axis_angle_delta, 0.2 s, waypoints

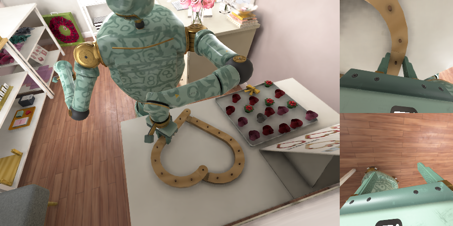R -88 -485 698, -17 -6 -98, -93 -32 19, 110. L 492 9 831, -1 1 -100, -74 -67 0, 34. Base. Camera 833 1 1398, -63 8 -77, 20 98 -6

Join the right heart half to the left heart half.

right position: 0.0 0.0 0.0
left position: 0.1 0.1 -1.1; rotation: -0.43 -0.90 -0.01 0.5; gripper: 2.2
base: 0.0 0.0 0.0
